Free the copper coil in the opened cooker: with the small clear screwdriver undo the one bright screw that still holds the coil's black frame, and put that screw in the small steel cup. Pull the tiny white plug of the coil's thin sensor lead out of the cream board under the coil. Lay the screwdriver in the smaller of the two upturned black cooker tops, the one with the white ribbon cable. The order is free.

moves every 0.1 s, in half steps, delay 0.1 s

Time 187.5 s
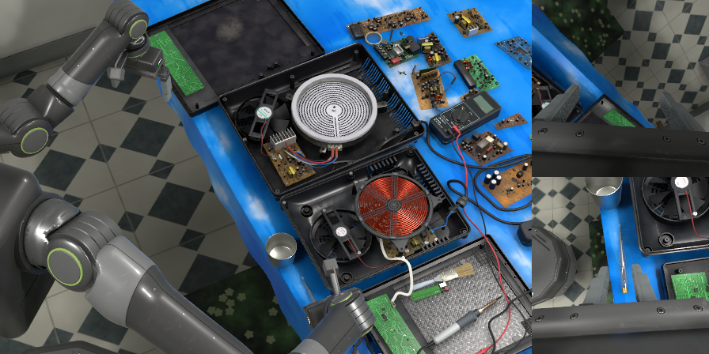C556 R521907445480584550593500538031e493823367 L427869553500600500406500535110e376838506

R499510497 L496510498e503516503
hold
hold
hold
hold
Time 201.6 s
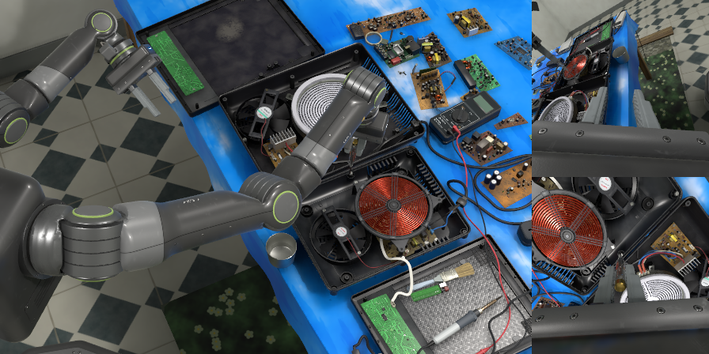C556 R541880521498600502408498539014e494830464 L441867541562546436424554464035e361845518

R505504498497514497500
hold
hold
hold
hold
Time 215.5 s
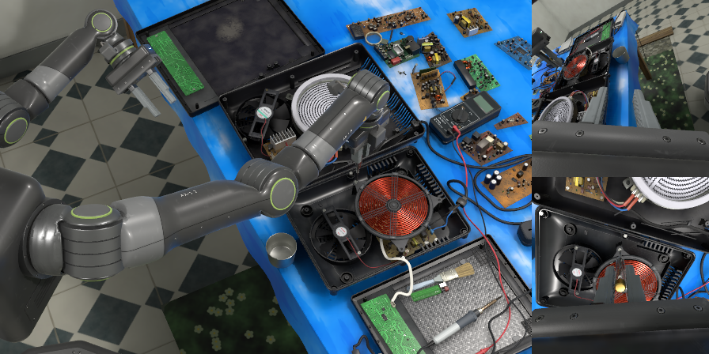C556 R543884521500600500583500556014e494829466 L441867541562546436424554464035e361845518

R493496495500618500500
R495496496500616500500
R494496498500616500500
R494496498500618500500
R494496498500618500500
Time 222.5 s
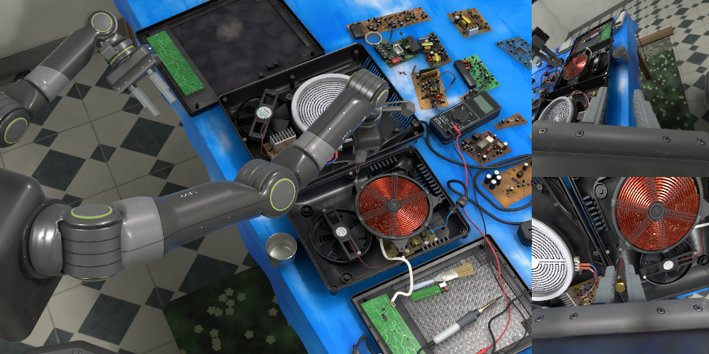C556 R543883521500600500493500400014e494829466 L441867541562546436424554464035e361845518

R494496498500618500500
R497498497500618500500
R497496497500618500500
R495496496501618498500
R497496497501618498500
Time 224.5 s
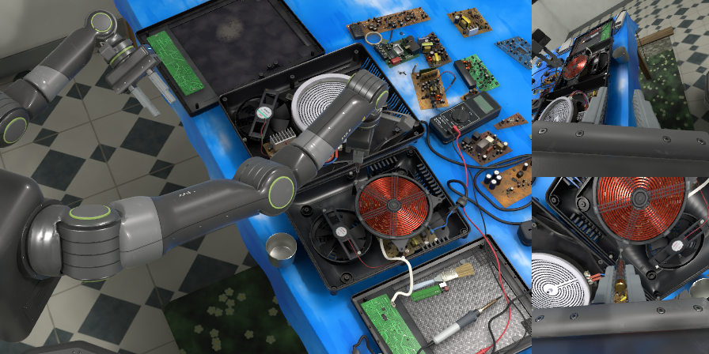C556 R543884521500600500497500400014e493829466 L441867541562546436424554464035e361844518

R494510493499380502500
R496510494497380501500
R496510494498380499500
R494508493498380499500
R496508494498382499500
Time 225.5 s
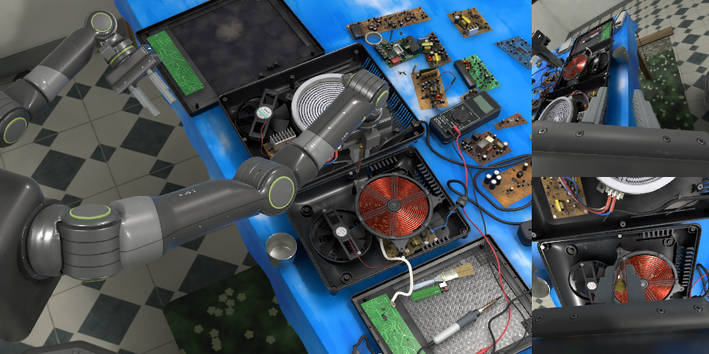C556 R543884521500600500580500560014e494828466 L441867541562546436424554464035e361845518

R496508494498380499500
R496508494498380499500
R496508494498380499500
R496508494498380499500
R496508494500388500500
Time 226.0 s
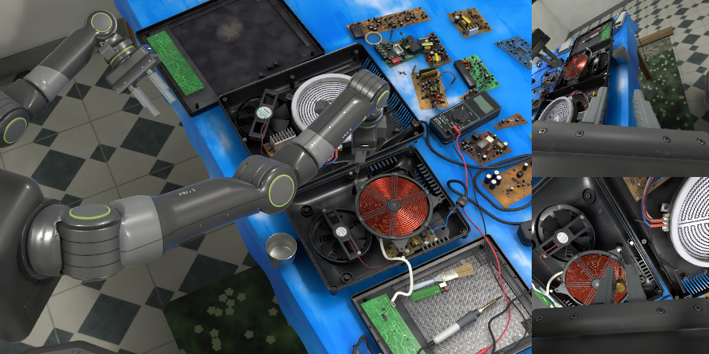C556 R543884521500600500481500598014e493828467 L441867541562546436424554464035e361845518

R496508494500430500500
hold
hold
R493508495498498499500
hold
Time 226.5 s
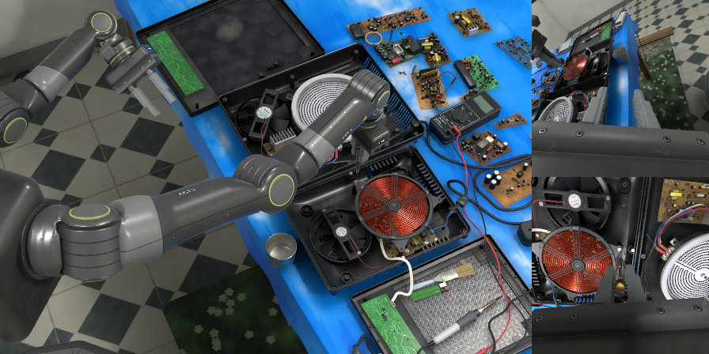C556 R543884521499600501444499583014e493828467 L441867541562546436424554464035e361845518

R496506494
R496500494
R496492494500506500500
R494490493500548500500
R494492493500594500500
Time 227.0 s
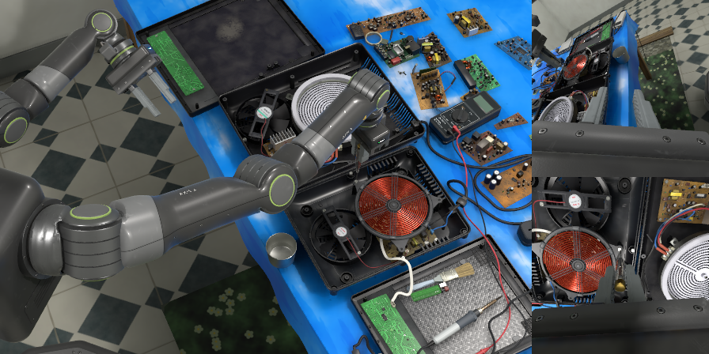C556 R543884521500600500445500583014e494828467 L441867541562546436424554464035e361845518

R493494495500614500500
R495496496498616499500
R495496496498616499500
R493496497500618500500
R493498495500618500500
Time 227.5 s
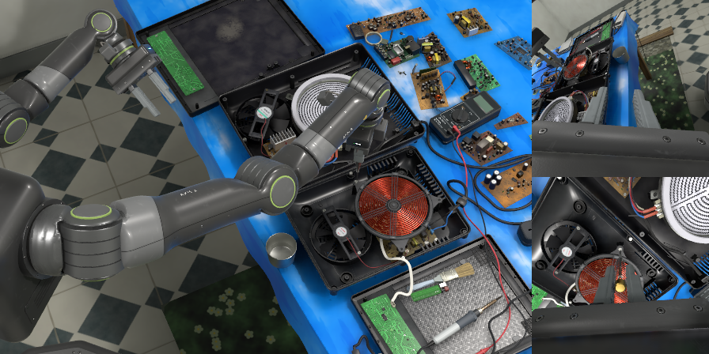C556 R543883521500600500541500591014e494828466 L441867541562546436424554464035e361845518

R496498494500618500500
R495496496500616500500
R493496497500618500500
R493496497500618500500
R494496498500618500500
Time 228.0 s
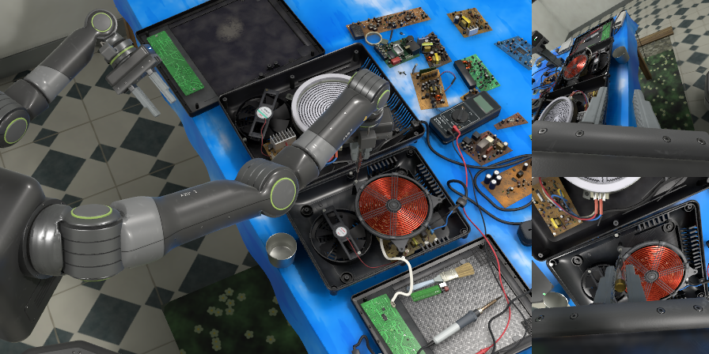C556 R543883521499600500600501503014e494829466 L441867541562546436424554464035e361845518

R494496498500616500500
R494496498500616500500
R494498498500618500500
R494496498500618500500
R494496498500616500500
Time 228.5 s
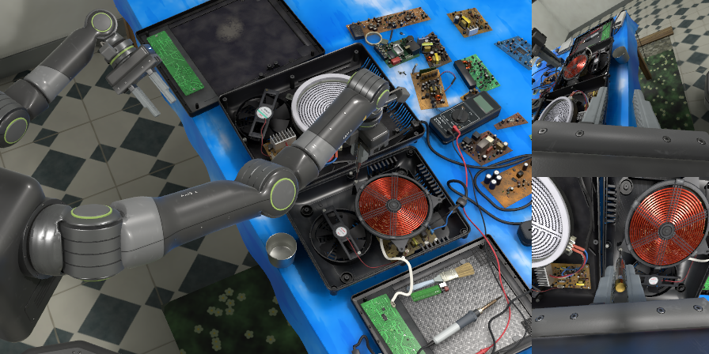C556 R543883521499600500546500411014e494829466 L441867541562546436424554464035e361845518

R494496498500618500500
R494496498500618500500
R494496498500618500500
R496496498500618500500
R497498497498616499500
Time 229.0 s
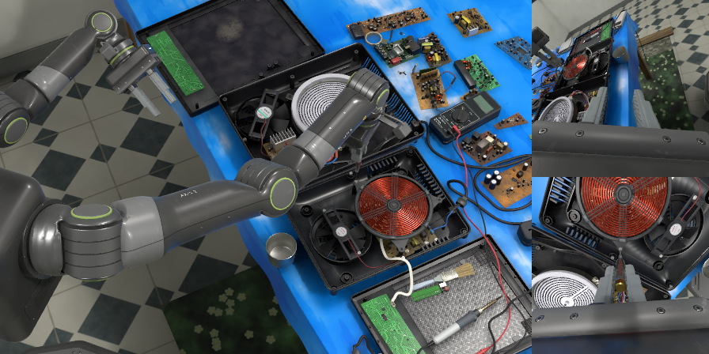C556 R543883521499600500432500427014e494829466 L441867541562546436424554464035e361845518

R497498497498616499500
R495496496501618498500
R495496496501618498500
R498498495500610500500
R497504497500568500500
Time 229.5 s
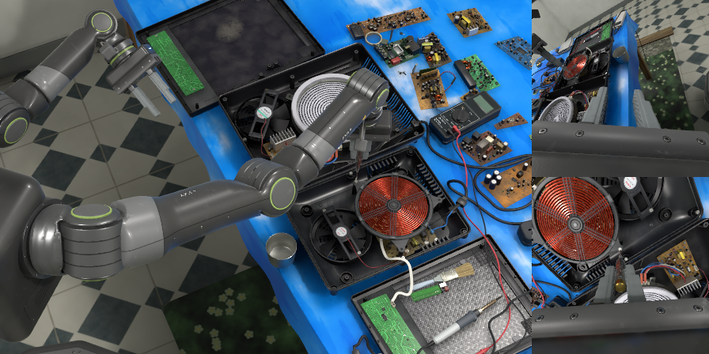C556 R543883521500600500404500528014e494828466 L441867541562546436424554464035e361845518

R494512498500516500500
R494510498501454498500
R494504498501406498500
R494504498500386500500
R494504498500382500500
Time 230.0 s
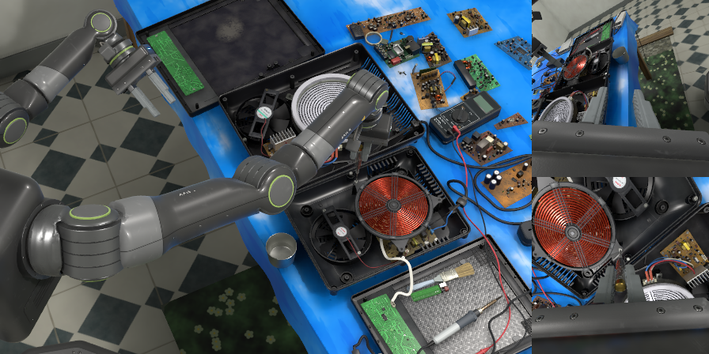C556 R543884521500600500400500501014e493828467 L441867541562546436424554464035e361845518

R495504496502380501500
R495504496502380501500
R495504496502380501500
R495504496500380500500
R495504496500380500500
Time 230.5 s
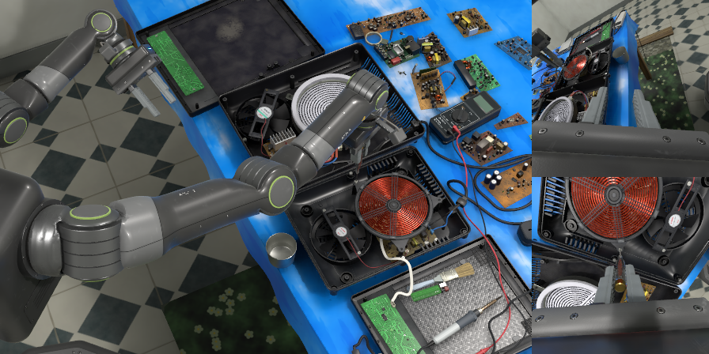C556 R543884521500600500455500411014e493829467 L441867541562546436424554464035e361845518

R495504496500380500500
R495504496502380501500
R495504496502382501500
R495504496500382500500
R497504497500380500500
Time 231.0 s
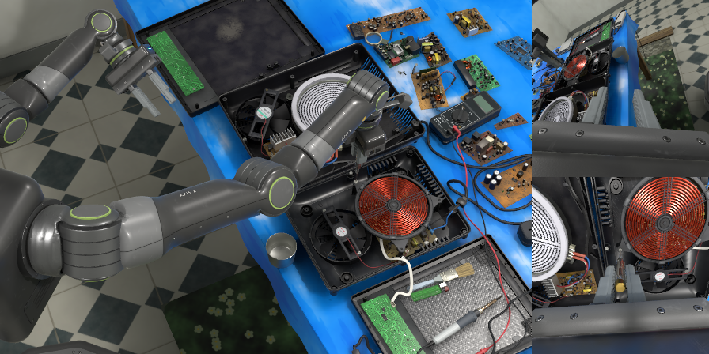C556 R543884521500600500560500420014e493829466 L441867541562546436424554464035e361845518

R497504497500380500500
R497504497502380501500
R497504497502380501500
R497504497503380499500
R496504498501380498500
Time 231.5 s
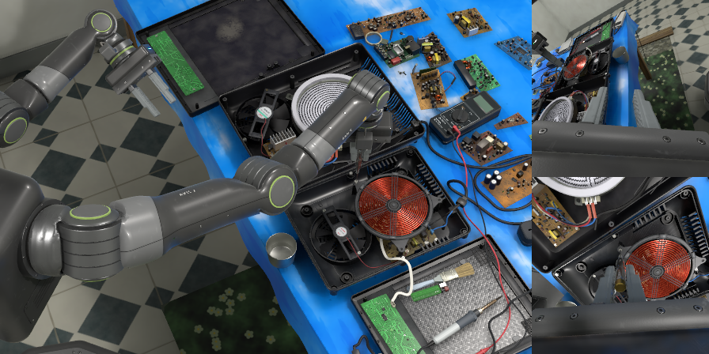C556 R543884521499600500598501520014e494828466 L441867541562546436424554464035e361845518

R496504498501380498500
R496504498500380500500
R496504498502382501500
R496504498502382501500
R494504498502380501500
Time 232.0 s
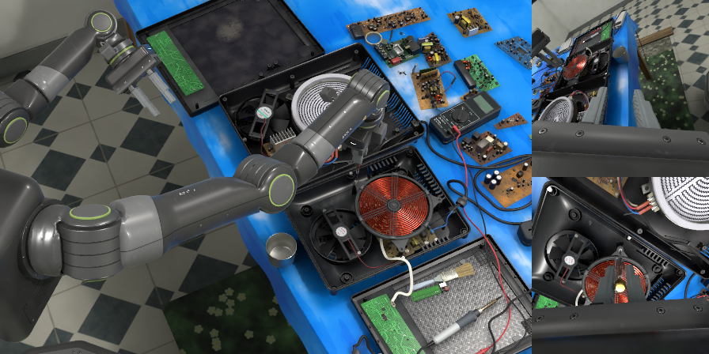C556 R543884521500600499526501597014e493828467 L441867541562546436424554464035e361845518

R494504498503380499500
R494504498501388498500
R494504498500430500500
R496504498500474500500
hold
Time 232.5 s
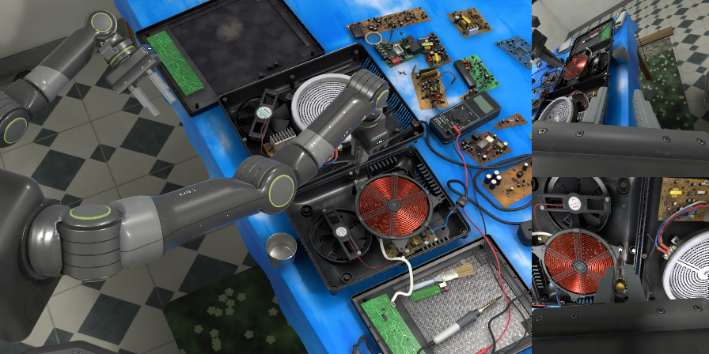C556 R543884521500600499443501582014e493828467 L441867541562546436424554464035e361845518

hold
R495498496
R495492496502506501500
R495490496502548501500
R496490494501594498500
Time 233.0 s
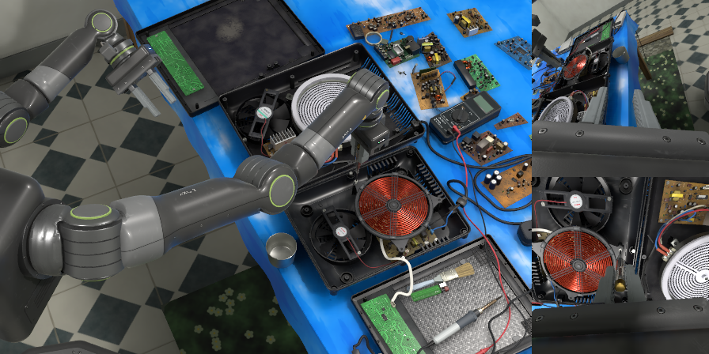C556 R543883521499600500449500586014e494828466 L441867541562546436424554464035e361845518

R494494493501614498500
R493496495500618500500
R495496496499618502500
R495496496500616500500
R493496495498616499500
